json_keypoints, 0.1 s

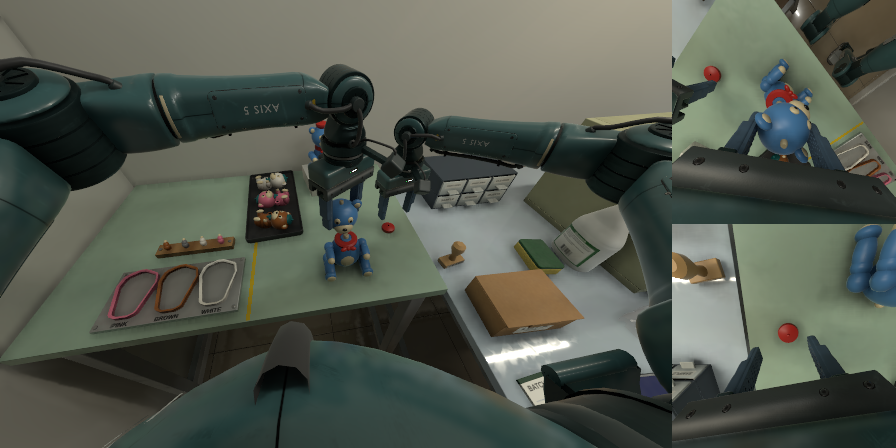R 509 -233 69, 0 0 -100, -22 97 -1, 64. L 428 -78 154, -1 1 -100, -56 83 1, 63. Base. Camera 109 -14 452, 70 -12 -71, -17 -99 0
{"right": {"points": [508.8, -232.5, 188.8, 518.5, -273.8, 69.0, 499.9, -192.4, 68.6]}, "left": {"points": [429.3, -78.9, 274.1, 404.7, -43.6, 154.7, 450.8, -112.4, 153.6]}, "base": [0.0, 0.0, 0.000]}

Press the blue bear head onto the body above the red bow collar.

{"right": {"points": [508.8, -232.3, 188.9, 518.5, -273.5, 69.1, 499.9, -192.1, 68.7]}, "left": {"points": [428.2, -84.7, 260.8, 406.4, -53.4, 141.2, 447.1, -114.7, 140.4]}, "base": [0.1, 0.0, 0.000]}
